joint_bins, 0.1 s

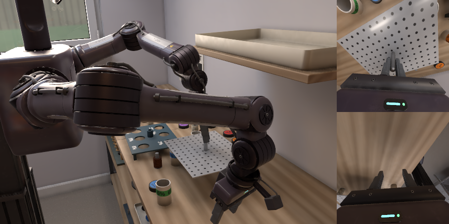R joints 118 63 -134 88 -73 33 -2, 455 -370 116, -14 31 -94, -91 -41 1, 54. L joints 109 4 -110 79 -68 14 142, 538 -49 163, 16 -7 -98, 43 90 0, 13. Torso joints 730. Base. Camera 202 -897 587, 22 92 -33, 96 -26 -6

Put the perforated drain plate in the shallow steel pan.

127 128 128 128 129 128 128 124 132 144 129 146 127 126 129 1 129 128 128 128
